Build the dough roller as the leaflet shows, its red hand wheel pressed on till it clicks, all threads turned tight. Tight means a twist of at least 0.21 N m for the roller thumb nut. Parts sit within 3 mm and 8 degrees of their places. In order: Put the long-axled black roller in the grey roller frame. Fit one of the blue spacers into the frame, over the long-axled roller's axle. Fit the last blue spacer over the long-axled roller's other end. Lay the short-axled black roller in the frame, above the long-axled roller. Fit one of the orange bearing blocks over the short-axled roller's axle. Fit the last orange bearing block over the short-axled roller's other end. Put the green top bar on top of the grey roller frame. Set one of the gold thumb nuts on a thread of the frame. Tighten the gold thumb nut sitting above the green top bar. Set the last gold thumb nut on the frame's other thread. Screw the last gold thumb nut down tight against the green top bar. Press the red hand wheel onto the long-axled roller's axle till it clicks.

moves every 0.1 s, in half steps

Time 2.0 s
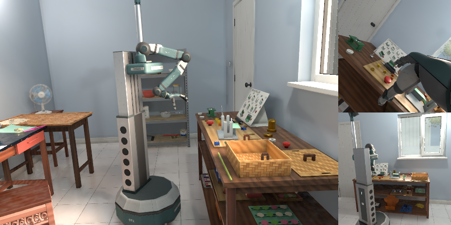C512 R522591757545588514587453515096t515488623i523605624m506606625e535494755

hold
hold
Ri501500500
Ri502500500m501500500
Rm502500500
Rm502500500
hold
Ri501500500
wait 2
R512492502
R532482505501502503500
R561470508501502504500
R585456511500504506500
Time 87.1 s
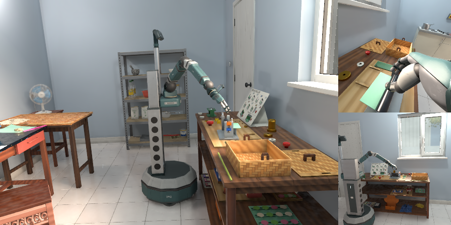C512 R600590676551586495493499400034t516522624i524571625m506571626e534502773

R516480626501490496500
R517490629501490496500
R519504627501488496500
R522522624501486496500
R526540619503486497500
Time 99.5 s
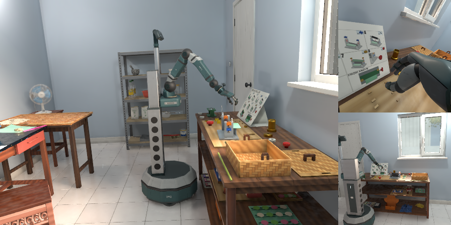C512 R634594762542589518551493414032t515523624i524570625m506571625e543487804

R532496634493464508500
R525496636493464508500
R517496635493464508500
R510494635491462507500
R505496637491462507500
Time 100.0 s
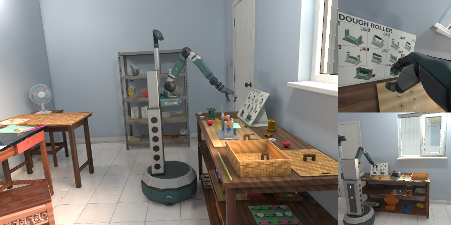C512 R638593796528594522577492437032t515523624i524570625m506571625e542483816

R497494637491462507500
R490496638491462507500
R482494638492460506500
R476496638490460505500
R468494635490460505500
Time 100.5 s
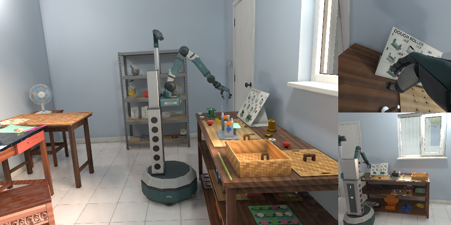C512 R633592830515597520595492468032t515523624i524570625m506571625e537480827

R460494632490460505500
R453494630490458505500
R447494630488458504500
R439496627489456502500
R432494622489456502500
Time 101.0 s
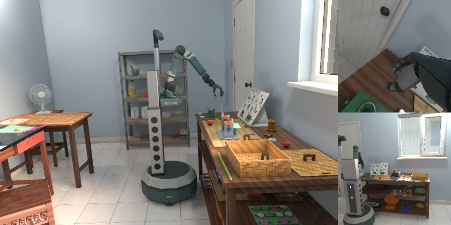C512 R619591861505599513600494508032t515523624i524570625m506571625e530477835

R424496615489456502500
R417494611489454502500
R409494608489452500500
R403494602489452500500
R403496591489454500500
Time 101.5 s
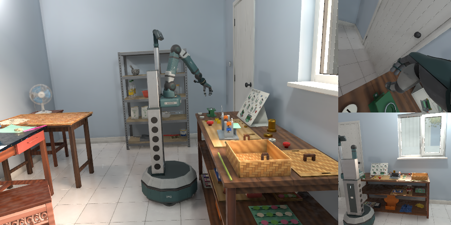C512 R596590887502600502588497548032t515523624i524570625m506571625e520474838

R407496578489458500500
R422496560492466499500
R443496544496476501500
R466498526498486499500
R485500514
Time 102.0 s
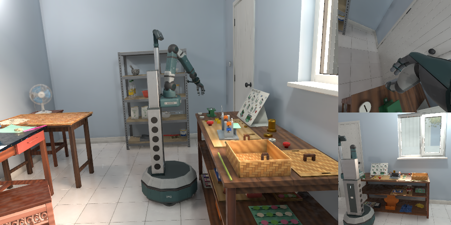C512 R582589898503600497574500567032t515523624i524570625m506571625e513473838

hold
hold
hold
hold
B498500500
B488500500
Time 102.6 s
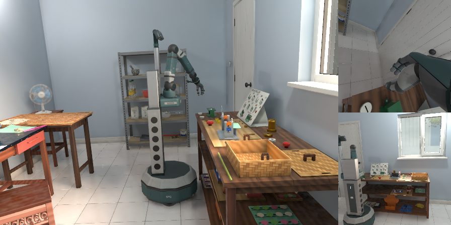C512 R581589898503600497574500567032t515523624i524570625m506571625e513473838

B473500500
B461500500
B460500500
B469500499
B485500499
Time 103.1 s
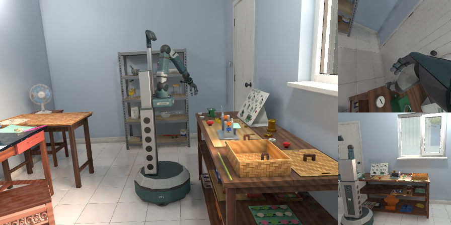C512 R563589899503600497574499567032t515523624i524570625m506571625e496473839

B497500496
B502500491
B501500483
B500500476
B500500469
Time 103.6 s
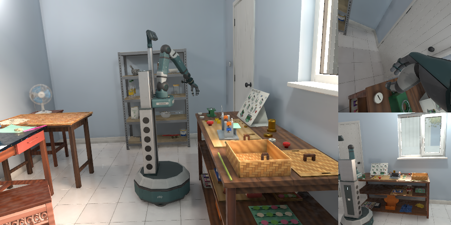C512 R567589893503600497578500563032t515523624i524570625m506571625e496473838

R501500498 B500500463
B500500457
B500500451
B500500445
R503500499 B500500440
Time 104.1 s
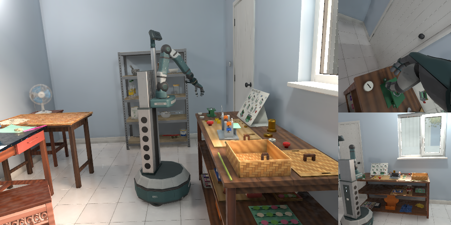C512 R577589875502600497587500548032t515523624i524570625m506571625e497473833

B500500435
B500500431
B500500426
B500500423
B500500420
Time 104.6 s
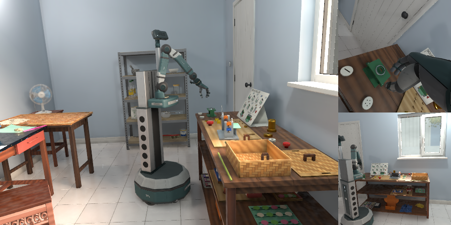C512 R585589845501600496597500523032t515523624i524570625m506571625e497473826

R499500497 B500500417
B500500416
B500500414
B500500413
B500500412
